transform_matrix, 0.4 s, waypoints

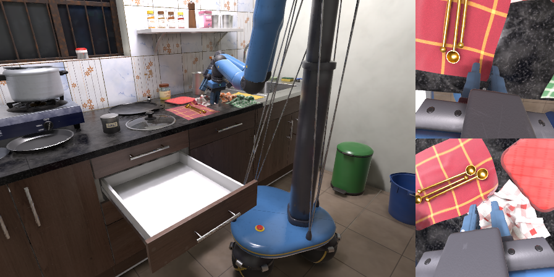R 491 -309 902, 44 36 -82, 60 -80 -3, 23. L 380 -155 860, 21 -17 -96, -63 -78 0, 18. Base. Camera 61 1174 1182, 25 -90 -37, -97 -25 -4
right matrix: 0.668 0.602 0.437 0.491 0.481 -0.798 0.364 -0.309 0.568 -0.033 -0.822 0.902; gripper: 0.023
left matrix: 0.749 -0.630 0.206 0.380 -0.607 -0.777 -0.168 -0.155 0.266 0.001 -0.964 0.860; gripper: 0.018
base: 0.000 0.000 0.000

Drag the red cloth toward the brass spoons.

right matrix: 0.883 0.243 0.402 0.514 0.219 -0.970 0.107 -0.314 0.416 -0.007 -0.909 0.890
left matrix: 0.754 -0.615 0.231 0.376 -0.588 -0.789 -0.179 -0.154 0.292 -0.001 -0.956 0.852
